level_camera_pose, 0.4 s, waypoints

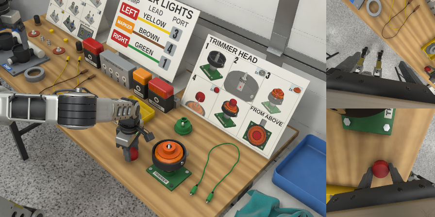R -109 965 846, 0 100 0, -41 0 -91, 44. L -536 685 1110, 0 100 0, 97 0 -26, 110. Camera 981, 0 67 75, 100 0 0
R473741461500600500459500409044 L366671528500600500597500474110

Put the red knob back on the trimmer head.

R473739461500600500458500409034
